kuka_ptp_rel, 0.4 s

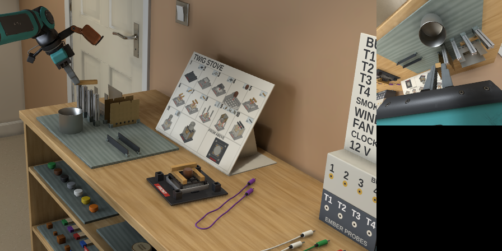R joints -26 -6 102 -27 70 67, 638 171 186, 41 -28 -87, 57 82 0, 12. Base. Camera -669 -1296 795, 74 56 -36, 62 -79 4

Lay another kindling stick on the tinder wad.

PTP_REL {A1 9.54, A2 -4.92, A3 4.78, A4 3.21, A5 -4.99, A6 -10.89}
GRIP(0.2)
